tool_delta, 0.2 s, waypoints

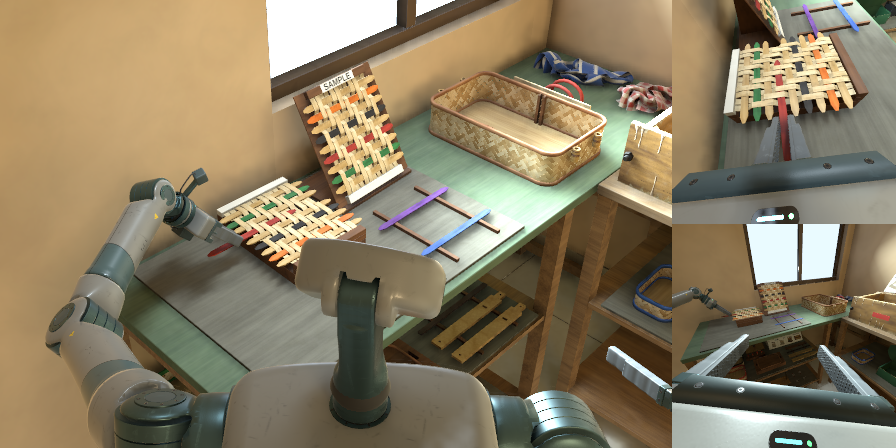R 479 922 905, -35 25 90, 93 20 31, 128. L -232 1111 1444, 50 74 46, 68 0 -73, 15. Base. Camera 2030, 0 60 80, 100 1 0

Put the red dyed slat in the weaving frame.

R500500500500500500500 L509500507500500500485 B500500500
